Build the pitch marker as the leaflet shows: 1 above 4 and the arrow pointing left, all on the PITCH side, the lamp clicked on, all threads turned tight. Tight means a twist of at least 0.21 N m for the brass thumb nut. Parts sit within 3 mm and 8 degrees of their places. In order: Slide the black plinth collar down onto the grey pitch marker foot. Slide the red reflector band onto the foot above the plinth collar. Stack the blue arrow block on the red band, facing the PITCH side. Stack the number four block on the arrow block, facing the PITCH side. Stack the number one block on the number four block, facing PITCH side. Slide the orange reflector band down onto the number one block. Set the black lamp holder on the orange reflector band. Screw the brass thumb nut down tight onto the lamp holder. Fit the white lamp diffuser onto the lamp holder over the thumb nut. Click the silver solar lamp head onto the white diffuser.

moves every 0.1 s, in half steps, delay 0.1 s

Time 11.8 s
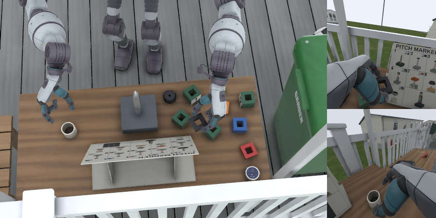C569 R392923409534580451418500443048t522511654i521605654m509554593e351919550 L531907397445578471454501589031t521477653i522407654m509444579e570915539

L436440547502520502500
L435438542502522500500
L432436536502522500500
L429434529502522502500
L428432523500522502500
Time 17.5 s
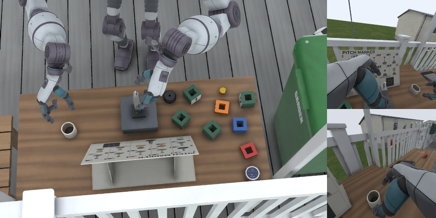C569 R392923409534581451418500443048t522511654i521605654m509554593e351919550 L475884414439579494491501600053t521492653i522392655m509445593e563912516

L536476503t500499500i500500499
L563462502t500492500i500508500m500500499
L582460500t500499500i500501500m500500501
L594486490502498498500t500498500i500504500m500500501
L596522478503494496500t500501500i500499500
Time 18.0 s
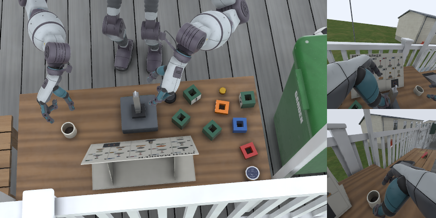C569 R392923409534580451418500443048t522511654i521605654m509554593e351919550 L489876414439579494491501600047t521488653i522396655m509446593e572907517

L595542472501492496500
L596546470501492496500
L596548470501494496500
L596548470501494496500
L593548471501492496500
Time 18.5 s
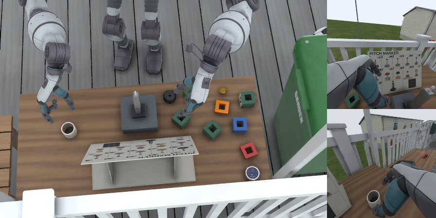C569 R392923409534580451418500443048t522511654i521605654m509554593e351919550 L515888406442581492485500599048t522489653i522396655m509445593e582904527

L593546471501492496500e511496527
L594546469501492496500
L594548469499492496500
L594548469499492496500
L593546471501492496500
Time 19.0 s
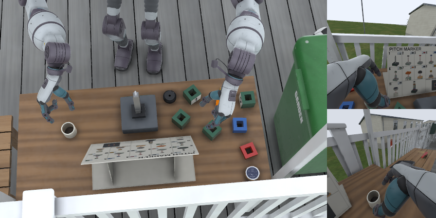C569 R392923409534581451418500443048t522511654i521605654m509554593e351919550 L544901397445583488478500598048t522489653i522396655m509445593e587901534

L593546471501492494500
L594546469501492494500
L594546469501492496500
L594548469501492496500
L593548471501492496500
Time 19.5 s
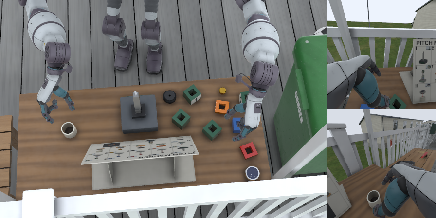C569 R392923409534581451418500443048t522511654i521605654m509554593e351919550 L570914388449585486472499596048t522489653i522396655m509445593e590898533

L593546471501492494500
L591544471499492494500
L585542472499492496500
L566534476501492496500
L546522485
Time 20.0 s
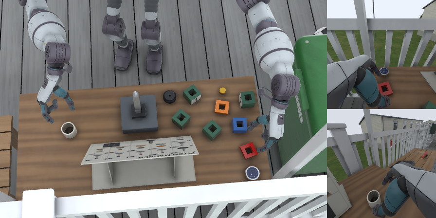C569 R392923409534581451418500443048t522511654i521605654m509554593e351919550 L592925381451586483466499594048t521489653i522396655m509445593e591895528

L522510492
hold
hold
hold
L493514496
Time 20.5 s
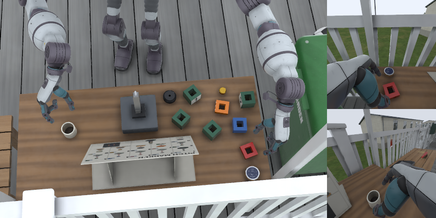C569 R392923409534581451418500443048t522511654i521605654m509554593e351919550 L596927380453586483465499594048t521489653i522396655m509445593e591894525

L483530493498498498500
L476544489
L472548486
L472548488
L475544491t500499500i500502500
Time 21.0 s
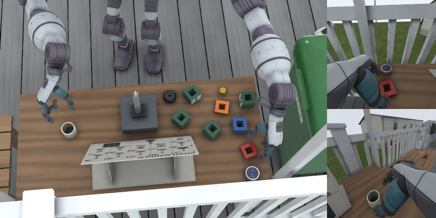C569 R392923409534581451418500443048t522511654i521605654m509554593e351919550 L590936377454587482464500593048t521489653i522396655m509445593e587897524

L483532495t500495500i500505500
L489520496t500492500i500508500
Lt500490500i500510500
L500502500t500489500i501511500
Lt500491500i500505500
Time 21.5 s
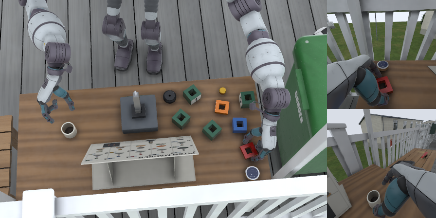C569 R392923409534581451418500443048t522511654i521605654m509554593e351919550 L587943376454587482464500593034t521480653i522405655m509445593e584900523

Lt500497499i500506499m500500499
Lt501484497i502519496m500500496
Lt503472493i505531492
Lt503467492i505532491m500500496
Lt503465491i505534491m500500496
Lm500500496
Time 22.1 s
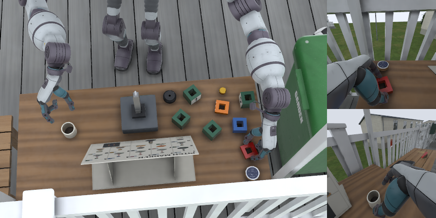C569 R392923409534581451418500443048t522511654i521605654m509554593e351919550 L587943376454587482464500593031t522478653i522408654m509445589e584900523

Lm500500496
L500490500t502467492m500500496
L500470500t502469492i505532491m500500496
L487448504t503470493i505531492m500500496
L465432513500502500500t503471494i505529493m500500497
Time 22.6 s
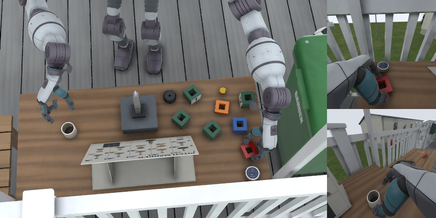C569 R392923409534581451418500443048t522511654i521605654m509554593e351919550 L587940376454587482464501593030t521477653i522408654m509445582e584900523

L442430525500506500500t502472494i504529493m500499497
L424436532500508500500t502473494i503528493e503506525
L416442534502508502500
L412444534502508502500t502474494i504527494
L411444536502508500500t502473494i504528493
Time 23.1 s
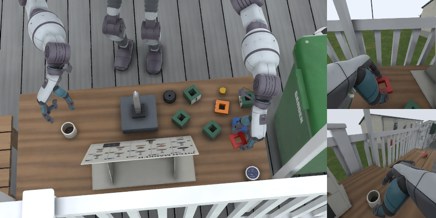C569 R392923409534581451418500443048t522511654i521605654m509554593e351919550 L571922383454587483468501595031t521478653i522408654m509444578e586900529

L411446536500508500500
L411444536500510502500t502472494i504529493
L411446536502510502500
L411444536502510502500
L411444536502508502500
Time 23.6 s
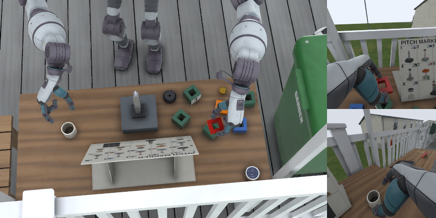C569 R392923409534581451418500443048t522511654i521605654m509554593e351919550 L545906394453587487475501597031t521478653i522408654m509444578e586901532

L411444536502508502500
L411444536502510500500
L411444536500510500500
L412442534500508502500
L411444536502508502500
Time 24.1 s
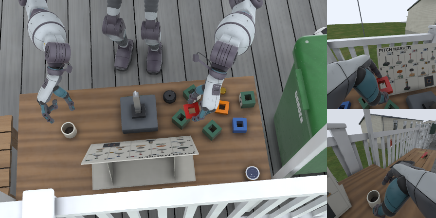C569 R392923409534581451418500443048t522511654i521605654m509554593e351919550 L524893403452587490482501598031t521478653i522408654m509444578e585901528

L411444536502510500500
L414444534500510500500e475502452
L416446534500508502500
L427454530502508502500
L445464522502506500500
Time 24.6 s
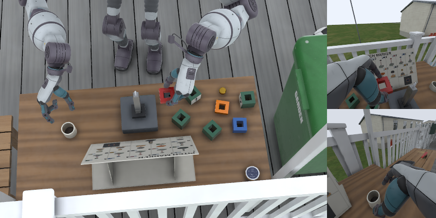C569 R392923409534581451418500443048t522511654i521605654m509554593e351919550 L500878413451587493488501599031t521478653i522408654m509444578e579902517

L467478512
hold
hold
hold
L500500500
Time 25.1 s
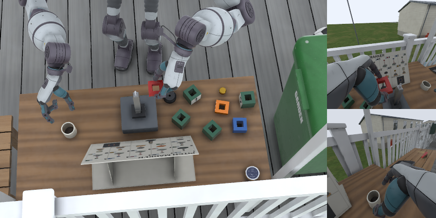C569 R392923409534581451418500443048t522511654i521605654m509554593e351919550 L492873417451587495491500600031t521478653i522408654m509444578e576901511

L488500500
L470500498
L446500496
L420500494
L420512494
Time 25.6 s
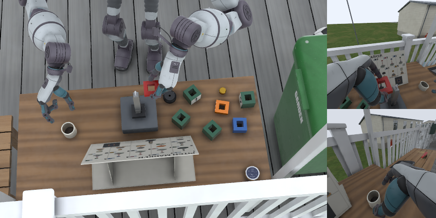C569 R392923409534581451418500443048t522511654i521605654m509554593e351919550 L486873416451587496491500600031t521478653i522408654m509444578e572902507

L440528496
L467540500500502500500
L489542502
L500540500
L502532500
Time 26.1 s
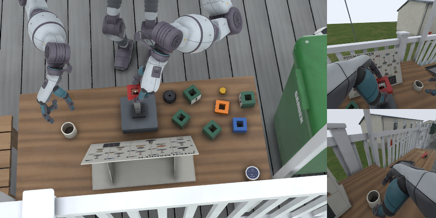C569 R392923409534581451418500443048t522511654i521605654m509554593e351919550 L472880415451587496492500600031t521478653i522408654m509444578e563906505

L500536500
L500548500
L500570502
L500590502
L500602502
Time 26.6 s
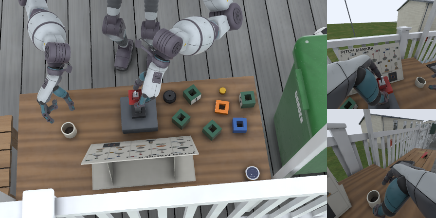C569 R392923409534581451418500443048t522511654i521605654m509554593e351919550 L472893415451587496492500600031t521478653i522408654m509444578e564910514

L500608502
L500600502
L500584502
L500560502
L500538502
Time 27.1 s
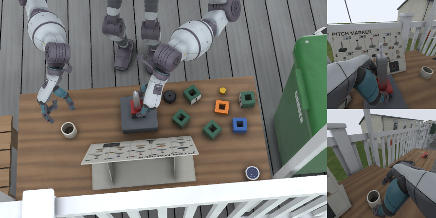C569 R392923409534581451418500443048t522511654i521605654m509554593e351919550 L472919415451587496492500600031t521477653i522408654m509444578e564916528

L500520502
L500508502
hold
hold
Lt501486498i502515498
L498502502500500498500t499500500i500501500
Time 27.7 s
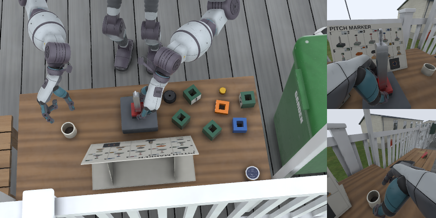C569 R392923409534581451418500443048t522511654i521605654m509554593e351919550 L472924415451587496492500600031t522477653i522408654m509444578e564917531

Lt500501500i500499500
L500504500500500500500
L500502500500500502500t500501500
L502498500t500501500i500500499
L508492502t500505500i500496500m500500501
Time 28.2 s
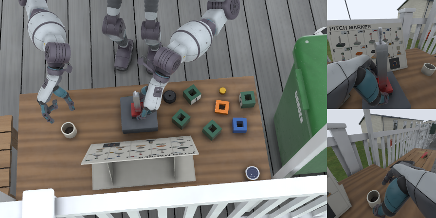C569 R392923409534581451418500443048t522511654i521605654m509554593e351919550 L472925415451587495492501600035t522479653i521405655m509444578e564917531

L518486501t500508500i500492500m500501506
L534474503t500509500i500490500m500501507e533480498
L553464502i500494500m500500507
L573460500500502500500t500502500i500498500m500500507
L588468499502506500500m500500507
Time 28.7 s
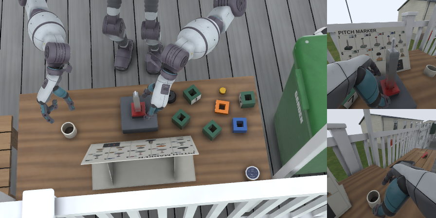C569 R392923409534580451418500443048t522511654i521605654m509554593e351919550 L481919416451587495492501600049t522489653i521395654m509445586e570913532

L597482495502510502500
L602498489501514504500
L603506485501514504500
L603506485502514502500m500500501
L603506485500514502500
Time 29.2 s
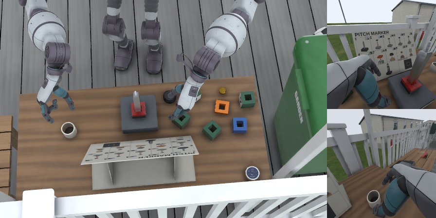C569 R392923409534580451418500443048t522511654i521605654m509554593e351919550 L508916414449586501503500600048t521489653i521395654m509445592e590899537

L603504485499514504500
L602506487501514504500e537458509
L603506485502514502500e528466503
L603506485502514502500e522472500
L602506487502514502500
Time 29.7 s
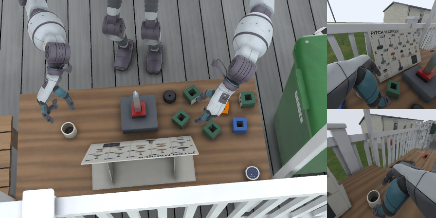C569 R392923409534580451418500443048t522511654i521605654m509554593e351919550 L536917410447585509516500599048t521489653i521395654m509445593e602886540

L600506487502514502500
L601504485502514502500
L600506487502514502500
L600506487500514502500
L600506487502514500500
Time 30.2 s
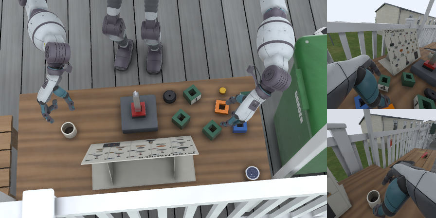C569 R392923409534581451418500443048t522511654i521605654m509554593e351919550 L563919407446583516529500596048t521489653i521395654m509445593e605881536

L601504485502516500500
L596504486502514500500
L586506488502512500500
L567504491502510500500
L544502494502508500500
